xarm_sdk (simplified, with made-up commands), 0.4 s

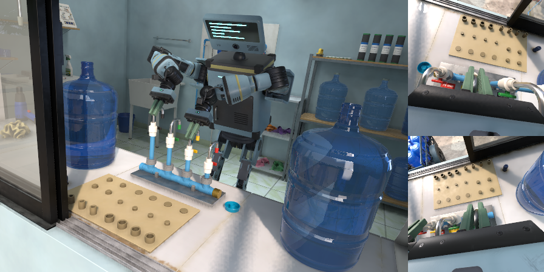R 652 -130 312, 65 0 -76, 0 -100 0, 11. L 655 71 249, 64 0 -77, 1 -100 1, 11. Base. Camera 1645 671 608, -84 -45 -29, -50 86 10
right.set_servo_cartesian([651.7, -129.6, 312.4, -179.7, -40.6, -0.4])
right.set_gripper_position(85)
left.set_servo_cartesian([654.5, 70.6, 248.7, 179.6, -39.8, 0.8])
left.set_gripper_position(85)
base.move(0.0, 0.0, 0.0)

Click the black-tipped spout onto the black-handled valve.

right.set_servo_cartesian([652.8, -130.8, 299.5, -179.8, -39.1, -0.3])
right.set_gripper_position(0)
left.set_servo_cartesian([656.0, 71.3, 238.3, 179.6, -38.7, 1.3])
left.set_gripper_position(0)
base.move(0.2, 0.1, 0.0)
